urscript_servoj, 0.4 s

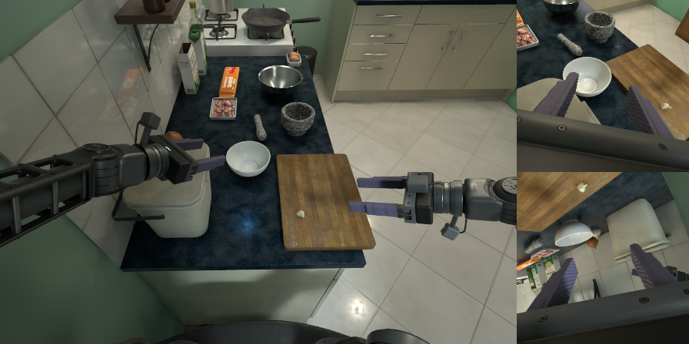R joints -58 -46 -76 125 1 55 99, 408 -243 209, 39 81 -44, -87 48 10, 73. L joints 10 -13 9 136 62 24 76, 503 110 257, 67 -53 -52, -67 -74 -9, 66. Torso joints 529. Camera 49 -2 705, 66 -1 -75, -2 -100 0
servoj([-1.0036, -0.7983, -1.3207, 2.1800, 0.0115, 0.9580, 1.7199]) # right
rq_move(86) # right
servoj([0.1683, -0.2211, 0.1595, 2.3658, 1.0741, 0.4167, 1.3306]) # left
rq_move(101) # left
set_torso([0.529])

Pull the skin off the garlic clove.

servoj([-1.2390, -0.5096, -1.4384, 2.2221, -0.0189, 0.7464, 1.8183]) # right
rq_move(125) # right
servoj([0.1422, -0.1910, 0.2631, 2.3508, 1.0172, 0.3051, 1.4480]) # left
rq_move(146) # left
